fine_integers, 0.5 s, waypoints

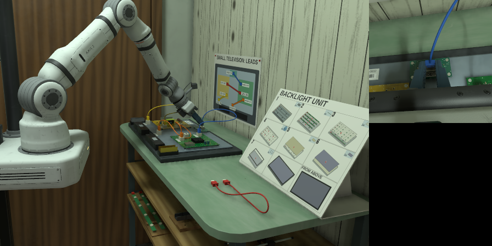R 631 379 69, 67 14 -73, 20 -98 0, 17. Base. Camera 330 -1092 426, 15 96 -24, 99 -15 2
63108,37949,6872,-28338,-2856,-11295,1682,0,0,0

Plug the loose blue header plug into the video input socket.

63055,37996,5112,-28380,-2886,-11193,0,-3,3,1
